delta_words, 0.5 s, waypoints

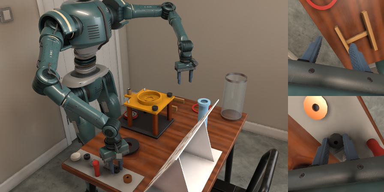R -145 795 840, 0 100 0, -85 0 -53, 29. L 212 667 1402, 0 100 0, -96 1 -29, 58. Base. Camera 818, -2 47 88, 100 4 0

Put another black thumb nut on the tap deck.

R right 1 up 28 away 4 ccw 10 close 13 L right 0
